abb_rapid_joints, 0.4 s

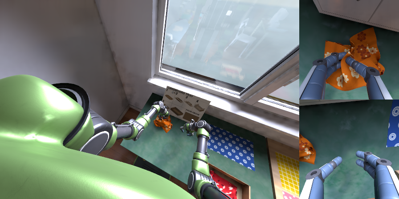R joints -3 3 82 37 -84 90, 480 -142 92, 0 -5 -100, 0 -100 5, 33, tips 0 -26 146, 12 25 147, -12 24 147. L joints -7 16 55 43 -67 87, 540 96 36, 0 0 -100, 12 -99 0, 0, tips 0 0 143, 12 -13 146, -12 -17 144. Torso joints 775. Base. Camera 98 32 1010, 50 25 -83, 45 -89 0
T_ROB_R: MoveAbsJ [-3.0,3.3,82.1,37.0,-84.3,89.7], vmax, fine, tool0;
T_ROB_R: g_MoveTo 33.0;
T_ROB_R: Set_thumb [0.0,-25.8,145.5];
T_ROB_R: Set_index [11.5,24.9,146.7];
T_ROB_R: Set_middle [-11.5,23.9,146.8];
T_ROB_L: MoveAbsJ [-7.0,16.3,54.6,42.7,-66.5,87.5], vmax, fine, tool0;
T_ROB_L: g_MoveTo 0.0;
T_ROB_L: Set_thumb [0.0,-0.5,142.6];
T_ROB_L: Set_index [11.5,-13.3,145.5];
T_ROB_L: Set_middle [-11.5,-16.5,144.4];
Set_torso [775.3];
Set_base [0.0,0.0,0.0];

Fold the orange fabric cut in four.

T_ROB_R: MoveAbsJ [-3.0,3.3,82.0,37.0,-84.2,89.6], vmax, fine, tool0;
T_ROB_R: g_MoveTo 33.6;
T_ROB_R: Set_thumb [0.0,-26.0,145.5];
T_ROB_R: Set_index [11.5,25.4,146.7];
T_ROB_R: Set_middle [-11.5,23.8,146.5];
T_ROB_L: MoveAbsJ [-7.4,9.6,67.3,41.1,-70.7,92.2], vmax, fine, tool0;
T_ROB_L: Set_thumb [0.0,-22.6,127.1];
T_ROB_L: Set_index [11.5,8.8,135.9];
T_ROB_L: Set_middle [-11.5,-0.9,137.8];
Set_base [0.0,0.1,0.0];
